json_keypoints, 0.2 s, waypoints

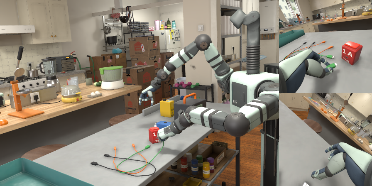R 555 -316 184, 16 21 -97, 73 -68 -2, 48, tips 13 -2 104, 13 80 105, 5 36 62, -8 33 56. L 530 -47 54, -4 -62 -79, -100 6 0, 3, tips 14 -28 105, 13 -50 106, 5 -38 53, -9 -36 47. Base. Camera 852 1224 573, -16 -97 -20, -98 18 -7
{"right": {"points": [535.3, -341.0, 300.3, 529.7, -293.2, 185.2, 579.5, -339.4, 183.7], "thumb": [12.7, -2.2, 104.3], "index": [13.0, 80.3, 105.0], "middle": [5.3, 36.4, 62.4], "ring": [-8.4, 33.5, 55.6]}, "left": {"points": [535.3, 26.8, 148.9, 519.1, -46.5, 54.5, 541.9, -47.9, 54.5], "thumb": [14.2, -28.4, 104.5], "index": [13.1, -49.7, 105.7], "middle": [5.4, -38.0, 52.8], "ring": [-8.6, -35.9, 47.1]}, "base": [0.0, 0.0, 0.000]}

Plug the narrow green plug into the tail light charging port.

{"right": {"points": [541.2, -319.1, 287.0, 539.7, -273.1, 171.1, 584.2, -324.1, 170.1], "thumb": [12.6, -2.2, 104.4], "index": [13.1, 79.8, 105.3], "middle": [5.0, 36.4, 61.6], "ring": [-8.4, 33.4, 56.0]}, "left": {"points": [522.7, 17.8, 149.9, 519.3, -55.8, 54.6, 539.2, -53.9, 54.5], "thumb": [14.9, -37.6, 101.6], "index": [15.1, -39.9, 101.9], "middle": [5.3, -37.5, 53.5]}}
